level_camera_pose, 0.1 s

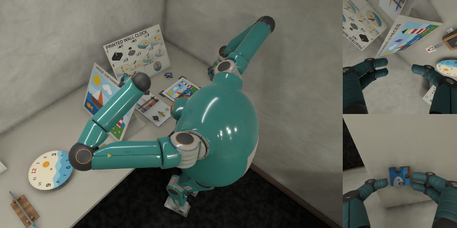R 383 1061 1135, -3 100 2, -65 -4 76, 46, tips 0 -32 129, 12 31 131, -12 31 131. L -169 727 662, -43 76 49, -17 46 -87, 45, tips 0 31 130, 12 -31 131, -12 -31 131. Base. Camera 1077, 6 80 60, 100 -7 0
R596765534497600502435496576046t500500500i500500500m500500500 L458682416457576549483546413045t500500500i500500500m500500500 B500500500

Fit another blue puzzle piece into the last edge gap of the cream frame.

R596768534497600503435496576039t500506500i500496500m500496500
